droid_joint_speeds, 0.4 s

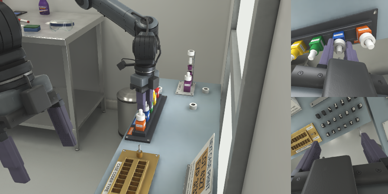R joints -19 -4 4 127 9 -87 -14, 379 -274 271, 34 0 -94, 0 -100 0, 94. L joints -18 21 -9 98 -52 -68 57, 267 257 78, 0 0 -100, -15 -99 0, 27. Torso joints 758. Base. Camera 713 -544 586, -43 78 -46, 87 49 1

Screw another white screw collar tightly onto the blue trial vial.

[0.00, 0.00, 0.00, 0.00, 0.00, 0.00, 0.00, 0.00, 0.33, 0.53, -0.67, -0.01, -0.17, 0.38, -1.19, 0.84, 0.000, 0.000, 0.000, 0.000]
